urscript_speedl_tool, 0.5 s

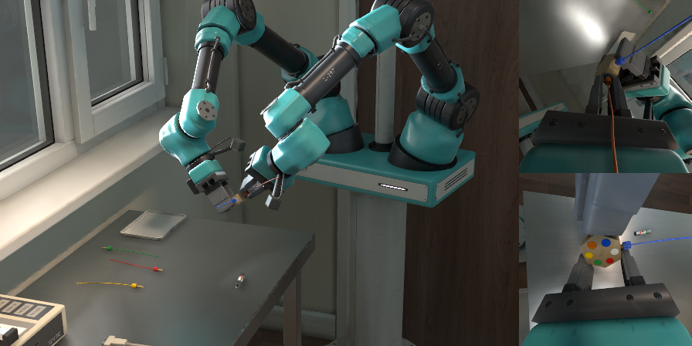R -88 714 1789, 53 77 -36, -17 -32 -93, 44. L -36 672 1784, -63 65 43, -75 -66 -8, 12. Camera 1611, -1 34 94, 100 2 0

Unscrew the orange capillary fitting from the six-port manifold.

speedl(in_tool([0.000, 0.000, 0.000, 0.00, 0.00, 0.00]), a=5) # right
rq_move(161) # right
speedl(in_tool([0.002, 0.007, 0.001, 0.00, 0.00, -0.53]), a=5) # left
rq_move(254) # left
